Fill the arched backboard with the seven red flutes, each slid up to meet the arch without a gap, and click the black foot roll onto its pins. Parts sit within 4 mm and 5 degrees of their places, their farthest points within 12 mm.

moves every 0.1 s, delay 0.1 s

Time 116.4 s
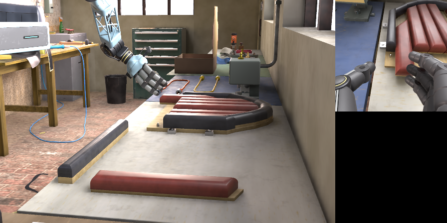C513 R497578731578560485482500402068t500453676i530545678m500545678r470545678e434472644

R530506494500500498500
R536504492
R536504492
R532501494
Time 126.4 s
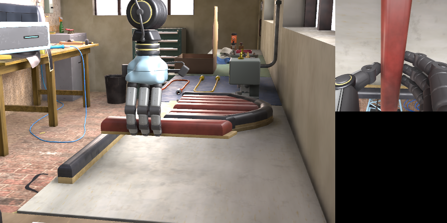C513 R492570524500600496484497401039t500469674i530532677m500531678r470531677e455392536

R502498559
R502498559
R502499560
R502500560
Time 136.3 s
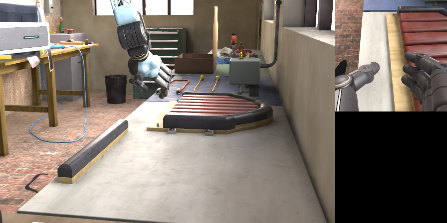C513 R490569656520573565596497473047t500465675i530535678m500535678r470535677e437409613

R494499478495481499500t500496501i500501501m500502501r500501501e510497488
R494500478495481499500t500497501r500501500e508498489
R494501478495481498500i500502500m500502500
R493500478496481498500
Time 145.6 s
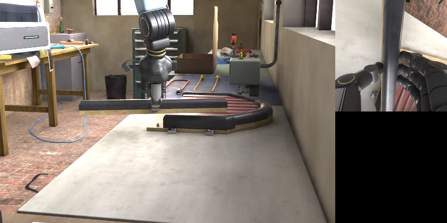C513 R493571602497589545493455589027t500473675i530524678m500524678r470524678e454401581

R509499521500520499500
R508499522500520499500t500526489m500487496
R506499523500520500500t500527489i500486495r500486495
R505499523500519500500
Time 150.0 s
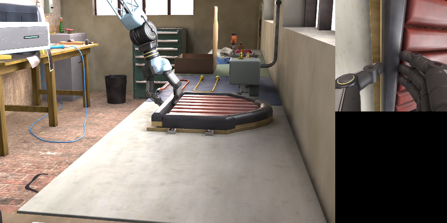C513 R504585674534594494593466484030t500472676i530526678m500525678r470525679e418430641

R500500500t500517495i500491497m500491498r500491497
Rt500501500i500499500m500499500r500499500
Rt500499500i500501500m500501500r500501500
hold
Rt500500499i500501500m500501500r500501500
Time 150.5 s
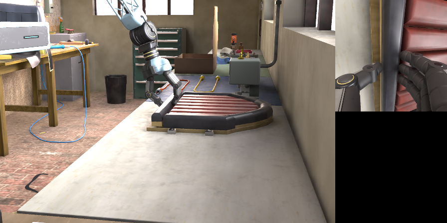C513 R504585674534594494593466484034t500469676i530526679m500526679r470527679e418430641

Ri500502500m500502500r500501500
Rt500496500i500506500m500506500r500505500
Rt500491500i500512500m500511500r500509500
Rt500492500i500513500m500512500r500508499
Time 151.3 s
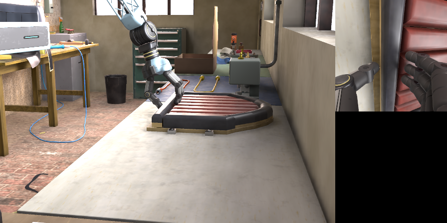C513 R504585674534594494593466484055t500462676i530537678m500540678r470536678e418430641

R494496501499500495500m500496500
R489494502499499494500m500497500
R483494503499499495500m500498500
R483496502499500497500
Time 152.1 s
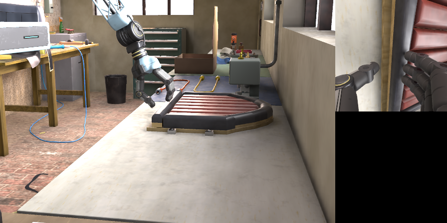C513 R496584676541591493590458485051t500462676i530536678m500536678r470536678e403430647

R500510499
R500513499r500499500
R500516499i500498500
R500518499m500498500
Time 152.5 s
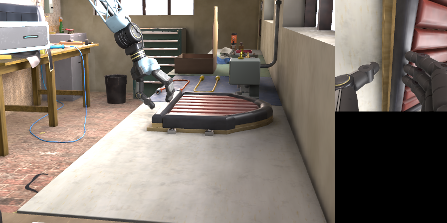C513 R496585676544590493588456485053t500462676i530538678m500538678r470538678e401432649

R501521499i500496500m500496501r500496501
R501522499
Ri500494500m500494501r500494501
Ri500493501m500493501r500492501
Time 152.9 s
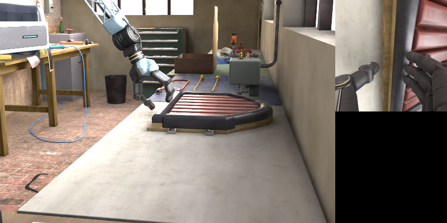C513 R495585676546588493587453485055t500462676i530540678m500540678r470541678e398434651

R502520498i500492500m500491500
Ri500491500r500490500
R503515498t500494500i500497500m500496500r500496500
R502506498t500491500i500502500m500501500r500501500
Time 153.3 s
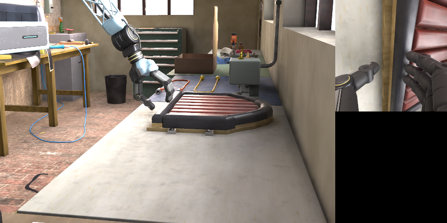C513 R495585676547588492587452485055t500462676i530540678m500540678r470540678e396435652

R502492498t500491500i500503500m500503500r500502500
R503476498i500504500m500504500r500503500
R504459498i500504500m500504500r500504500
R505451497i500504500m500504500r500504500
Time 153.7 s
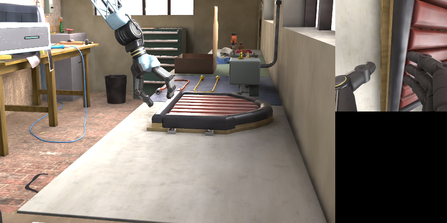C513 R496579676543590493589456485066t500453676i530543678m500543678r470542678e400429648

R507451498
R510453498
R509459498
R507469498
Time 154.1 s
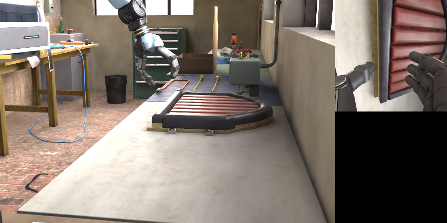C513 R499559675542591493589458485070t500452676i530546678m500546678r470545678e401415639

R504482499
hold
R500499500
hold
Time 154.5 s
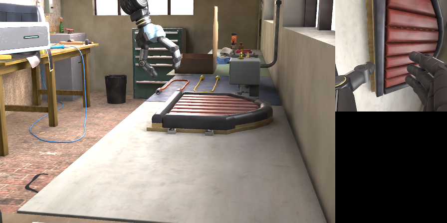C513 R501553675541591493590458485070t500452676i530546678m500546678r470545678e401409636

hold
hold
hold
hold
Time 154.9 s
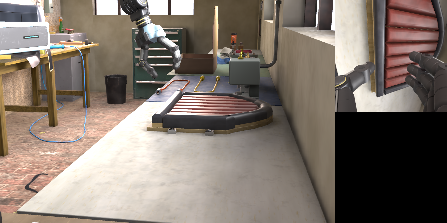C513 R501553675542591493589458485070t500452676i530546678m500546678r470545678e401409636

hold
hold
hold
hold
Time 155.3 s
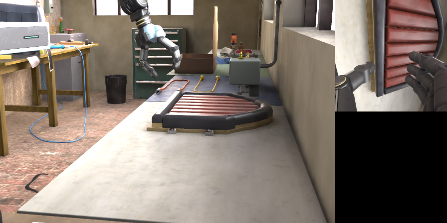C513 R501553675542591493589458485070t500452676i530546678m500546678r470545678e401409636

done
